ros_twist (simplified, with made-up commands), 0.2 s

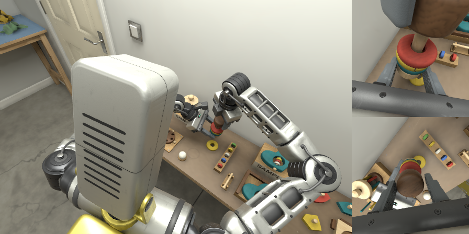R 456 -136 201, 20 4 -98, -71 -69 -17, 56. L 477 -122 95, 12 -82 -56, -98 1 -22, 48. Base. Camera -24 -142 736, 60 24 -77, 41 -91 3

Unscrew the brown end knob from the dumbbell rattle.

right_twist: {linear: {x: 0.002, y: 0.000, z: -0.002}, angular: {x: 0.42, y: 0.07, z: -2.04}}
right_gripper: {position: 0.056}
left_twist: {linear: {x: 0.000, y: 0.003, z: -0.001}, angular: {x: -0.07, y: -0.02, z: 0.31}}
left_gripper: {position: 0.030}
cmd_vel: {linear: {x: 0.000, y: 0.000}, angular: {z: 0.00}}
